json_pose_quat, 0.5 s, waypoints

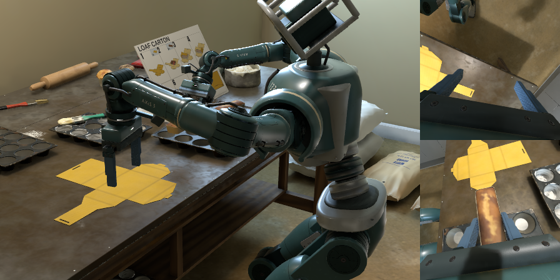R 469 -176 106, 14 66 -74, 98 -21 0, 47. L 364 447 206, 0 0 -100, 0 100 0, 110. Base. Camera -308 1679 851, 32 -87 -38, -94 -35 0
{"right": {"position": [0.469, -0.176, 0.106], "rotation": [0.225, -0.724, -0.588, -0.281], "gripper": 0.047}, "left": {"position": [0.364, 0.447, 0.206], "rotation": [0.000, 0.000, -1.000, -0.001], "gripper": 0.110}, "base": [0.000, 0.000, 0.000]}

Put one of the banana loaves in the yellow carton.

{"right": {"position": [0.519, 0.016, 0.107], "rotation": [0.223, -0.725, -0.587, -0.283], "gripper": 0.043}, "left": {"rotation": [0.000, 0.000, -1.000, 0.000]}}
